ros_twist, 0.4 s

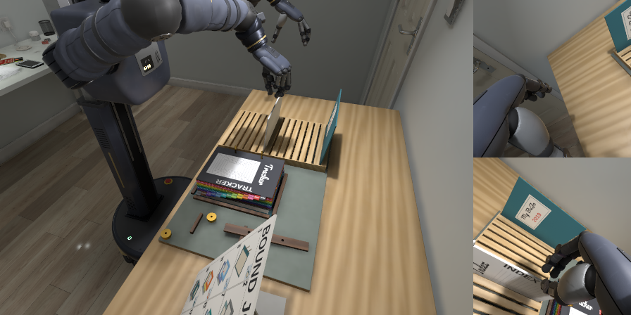R 522 0 206, -4 0 -100, 99 -11 -4, 7, tips 15 36 124, 24 58 125, 6 58 125, -10 40 66, -21 39 59. L 514 325 249, 0 0 -100, -100 0 0, 96, tips 15 12 123, 21 -106 124, 4 -106 125, -12 -107 122, -28 -104 102. Base. Camera 634 -723 578, -23 72 -65, 96 29 -2

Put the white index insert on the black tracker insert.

right_twist: {linear: {x: 0.010, y: 0.059, z: -0.035}, angular: {x: -0.01, y: -0.07, z: 0.12}}
right_gripper: {position: 0.007}
right_thumb: {thumb_x: 0.000, thumb_y: 0.000, thumb_z: 0.000}
right_index: {index_x: 0.000, index_y: 0.000, index_z: 0.000}
right_middle: {middle_x: 0.000, middle_y: 0.000, middle_z: 0.000}
right_ring: {ring_x: 0.000, ring_y: 0.000, ring_z: 0.000}
right_little: {little_x: 0.000, little_y: 0.000, little_z: 0.000}
left_twist: {linear: {x: 0.000, y: 0.000, z: 0.000}, angular: {x: 0.00, y: 0.00, z: 0.00}}
left_gripper: {position: 0.096}
left_thumb: {thumb_x: 0.000, thumb_y: 0.000, thumb_z: 0.000}
left_index: {index_x: 0.000, index_y: 0.000, index_z: 0.000}
left_middle: {middle_x: 0.000, middle_y: 0.000, middle_z: 0.000}
left_ring: {ring_x: 0.000, ring_y: 0.000, ring_z: 0.000}
left_little: {little_x: 0.000, little_y: 0.000, little_z: 0.000}
cmd_vel: {linear: {x: 0.000, y: 0.000}, angular: {z: 0.000}}
